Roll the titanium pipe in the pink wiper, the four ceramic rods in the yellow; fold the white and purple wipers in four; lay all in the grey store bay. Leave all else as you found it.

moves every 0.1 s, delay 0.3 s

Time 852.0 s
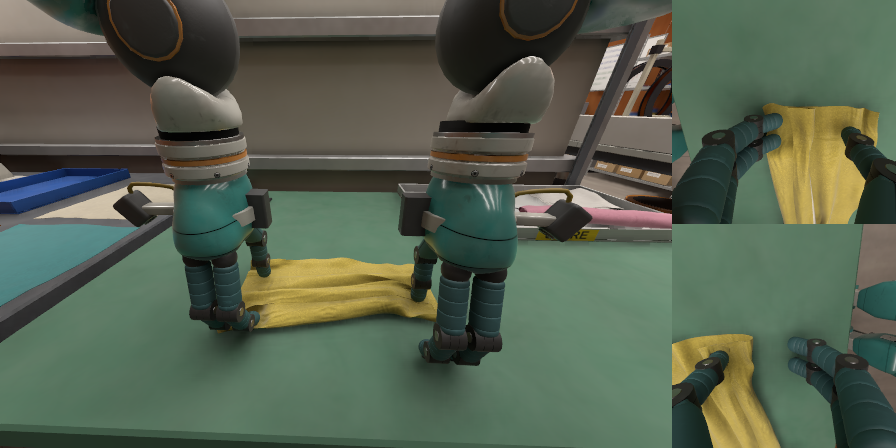C526 R525547287499600492495492400059t500435645i512512647m488511647e591457279 L475548296500600505506495600060t500567645i512491646m488490646e420444279 E500526

R500501498
hold
hold
hold
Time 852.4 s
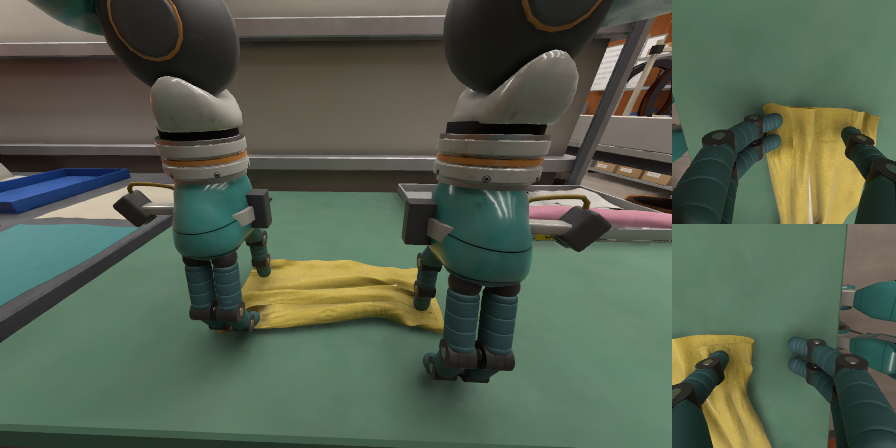C526 R525547284500600492494492400059t500435645i512512647m488511647e591456278 L475548296500600505506495600060t500567645i512491646m488490646e420444279 E500526

hold
R500498500 L499502500
R500493500 L499498500
R500490501 L499495499
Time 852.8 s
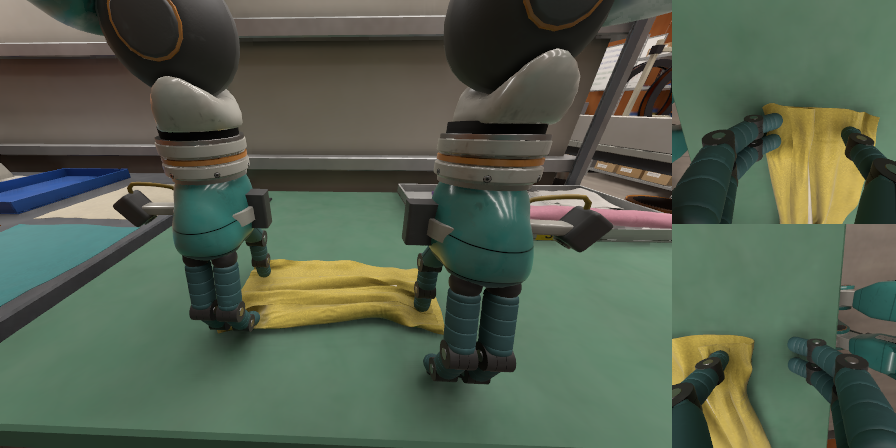C526 R525547284500600492494492400059t500436645i512512647m488511647e591456278 L475548296500600505506495600060t500567645i512490646m488490646e420444279 E500526

R500491501 L500493499
R500495500
L500499500
R500501500
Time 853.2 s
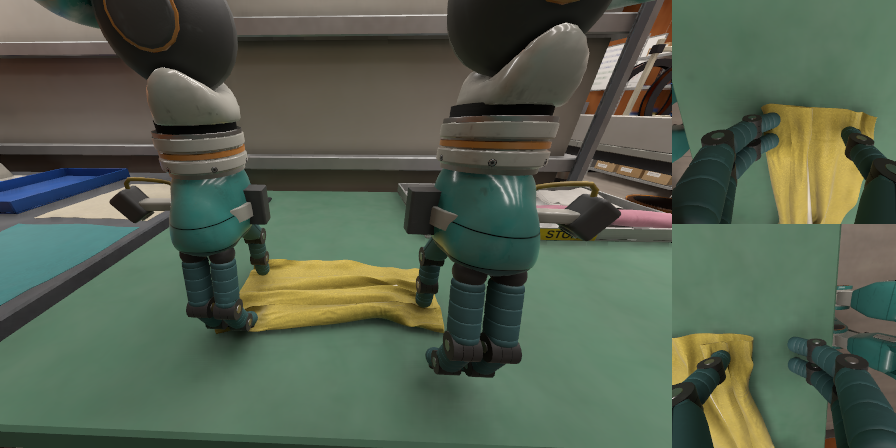C526 R525545284500600491494491401057t500437646i512512647m488511647e592455278 L475547296500600504506496600062t500567645i512488648m488487647e419443279 E500526

hold
hold
hold
hold
R500502500 L500502500
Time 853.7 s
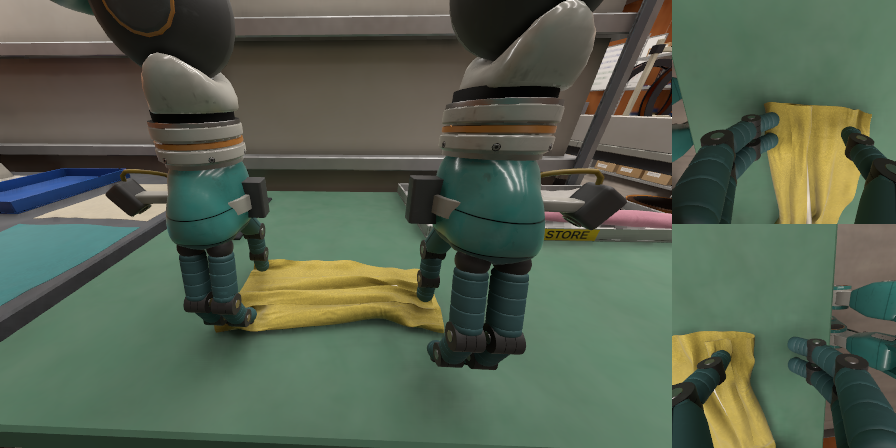C526 R525543284500600491494491401057t500437646i512512647m488511647e592454277 L475546296500600505506495600063t500567645i512487648m488487648e419442278 E500526

hold
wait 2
R500500502t500514500i500498500m500499500 Lt500484500i500503498m500503499
R500500506501500500500 L500500501
R500500509503500500500t500513500 L500500501499500500500t500486500
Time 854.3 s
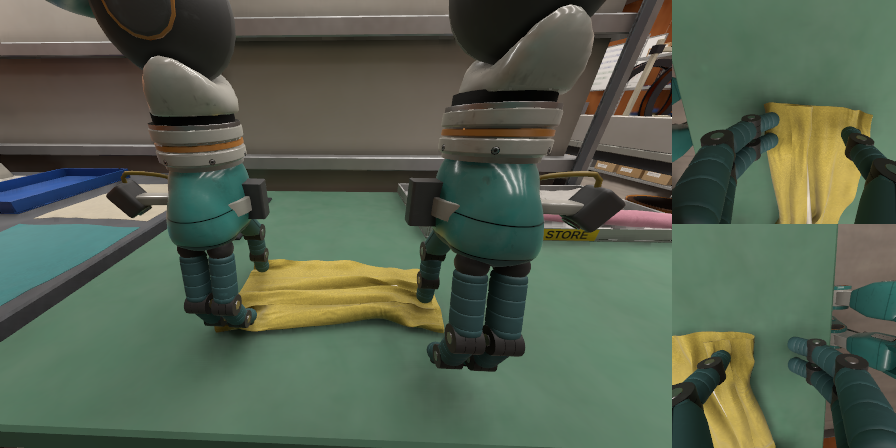C526 R525544284500600491494491401057t500437646i512512647m488511647e592454278 L475546296500600504506495600063t500567645i512487648m488487648e419442278 E500526

R501500511504500500500t500508500m500499500 L500500501t500491500i500501500
R501500512503500499500t500506500 L499500501499500500500t500492500
R501500513503500499500t500505500 L499499502t500493500
R500500513503500500500t500504500 L500499502498500500500t500495500
